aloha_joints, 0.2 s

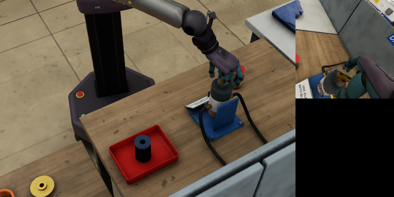R joints 9 65 66 69 -56 41 -3, 645 323 233, 0 0 -100, 60 80 0, 61, tips 15 9 125, 24 84 125, 6 85 125, -10 40 66, -22 40 59. Torso joints 749. Camera 1494 -103 1238, -63 12 -77, 22 98 -2
[0.149, 1.139, 1.146, 1.204, -0.979, 0.722, -0.044, 0.63, 0.015, 0.009, 0.125, 0.024, 0.084, 0.125, 0.006, 0.085, 0.125, -0.010, 0.040, 0.066, -0.022, 0.040, 0.059, 0.749]

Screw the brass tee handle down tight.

[0.113, 1.130, 1.149, 1.166, -0.969, 0.749, -0.038, 0.64, 0.015, 0.008, 0.124, 0.024, 0.084, 0.125, 0.006, 0.085, 0.125, -0.010, 0.040, 0.066, -0.021, 0.040, 0.059, 0.749]
